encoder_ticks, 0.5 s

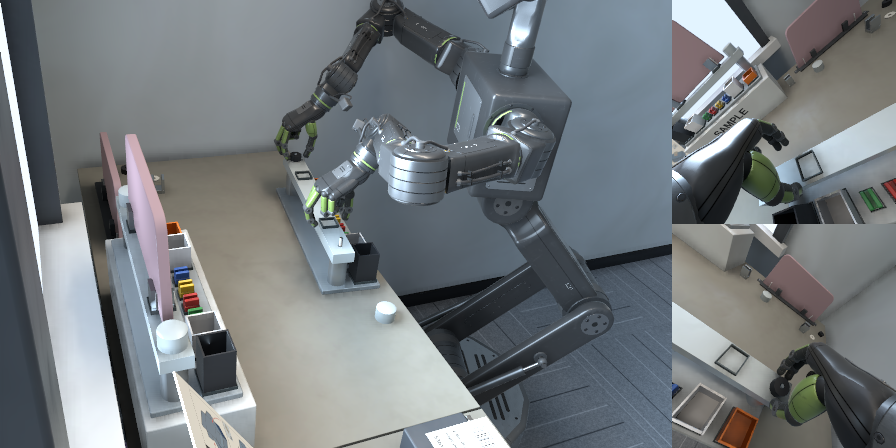R joints 108 51 -121 122 54 -52 71, 469 -167 127, 0 0 -100, 97 26 0, 35, tips 15 22 124, 24 72 126, 6 72 125, -10 40 65, -22 39 59. L joints 99 43 -106 135 54 -93 114, 397 152 140, -1 0 -100, -94 -33 1, 58, tips 15 -10 125, 23 -83 126, 6 -83 126, -10 -40 66, -22 -39 59. Torso joints 357. Base. Camera 508 1351 879, -9 -84 -53, -99 4 10
3281,2626,674,3431,2663,1455,2857,35,15,22,124,24,72,126,6,72,125,-10,40,65,-22,39,59,3169,2533,843,3588,2658,988,3345,58,15,-10,125,23,-83,126,6,-83,126,-10,-40,66,-22,-39,59,357,0,0,2048

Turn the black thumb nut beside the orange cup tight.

3283,2641,667,3420,2689,1506,2774,9,16,33,122,23,60,124,6,62,124,-10,40,66,-21,40,59,3169,2533,843,3588,2658,988,3345,58,15,-10,125,23,-83,126,6,-83,126,-10,-40,66,-21,-39,59,357,0,0,2048
